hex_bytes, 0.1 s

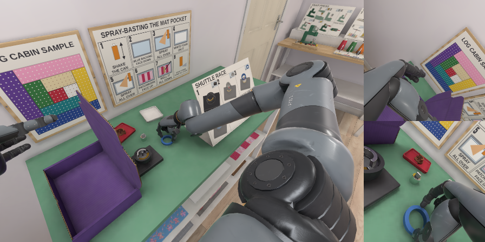R -66 578 543, -2 100 1, -82 -2 57, 27, tips 16 17 124, 26 77 125, 6 44 75, -13 40 67. L -328 255 268, 20 32 93, 90 -42 -4, 96, tips 17 13 122, 29 -106 123, 6 -107 125, -18 -107 121. Base. Camera 605, 0 66 75, 100 0 0

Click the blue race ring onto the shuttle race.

800800800800800800EC98128957C67F87777C68008008008008007F3800800800800800800000800800800800800800800800800800800800800800800
